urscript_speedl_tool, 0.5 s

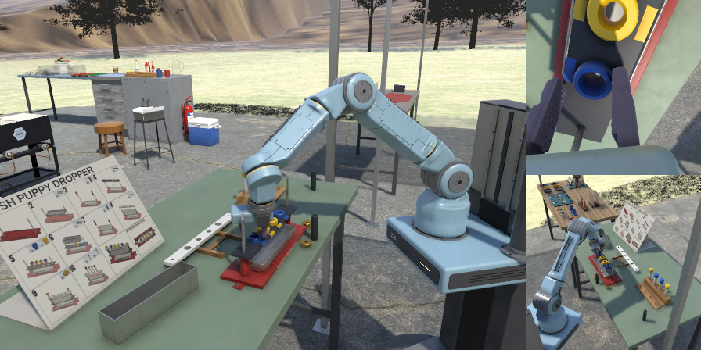R -13 497 954, -1 96 26, 100 -1 10, 44. Camera 596, -1 33 94, 100 2 0

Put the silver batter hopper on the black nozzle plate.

speedl(in_tool([0.021, -0.036, -0.121, 0.05, 0.15, -0.17]), a=5)
rq_move(99)
